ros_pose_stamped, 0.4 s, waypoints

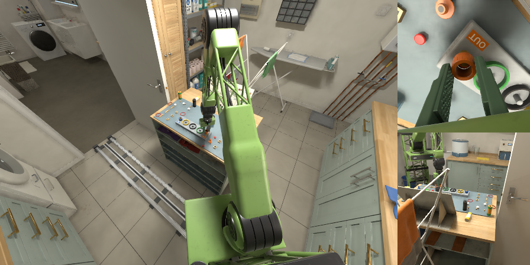R 720 24 914, 0 0 -100, -17 99 0, 31. Base. Head -8 50. Camera 16 184 1759, 64 -9 -77, -14 -99 0
pose: {position: {x: 0.7204, y: 0.0237, z: 0.9145}, orientation: {x: 0.086, y: -0.996, z: -0.001, w: 0.002}}
gripper: {position: 0.0306}
base: {forward: 0.0000, left: 0.0000, turn_left: 0.000}
head: {pan: -0.139, tilt: 0.872}

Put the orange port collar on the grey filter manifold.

pose: {position: {x: 0.7206, y: 0.0237, z: 0.8933}, orientation: {x: 0.086, y: -0.996, z: -0.001, w: 0.001}}
gripper: {position: 0.0004}
base: {forward: 0.0000, left: 0.0001, turn_left: 0.000}
head: {pan: -0.136, tilt: 0.872}
